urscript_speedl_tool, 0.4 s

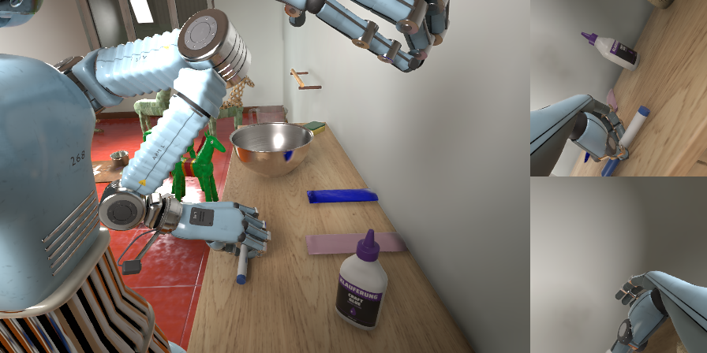R 90 2 323, 36 63 69, 82 14 -55, 108, tips 16 23 126, 25 155 127, 7 155 127, -11 156 122, -28 156 103. L -63 408 437, 9 91 41, -100 9 2, 12, tips 16 -77 126, 25 -107 127, 6 -105 127, -11 -100 123, -28 -103 106. Camera 426, -2 48 88, 100 4 0

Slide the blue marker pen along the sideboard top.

speedl(in_tool([0.000, 0.000, 0.000, 0.00, 0.00, 0.00]), a=5) # right
rq_move(0) # right
set_thumb([0.000, 0.000, 0.000]) # right
set_index([0.000, 0.000, 0.000]) # right
set_middle([0.000, 0.000, 0.000]) # right
set_ring([0.000, 0.000, 0.000]) # right
set_little([0.000, 0.000, 0.000]) # right
speedl(in_tool([-0.083, -0.054, 0.025, 0.01, 0.00, 0.01]), a=5) # left
rq_move(255) # left
set_thumb([0.000, 0.000, 0.000]) # left
set_index([0.000, 0.000, 0.000]) # left
set_middle([0.000, 0.000, 0.000]) # left
set_ring([0.000, 0.000, 0.000]) # left
set_little([0.000, 0.000, 0.000]) # left
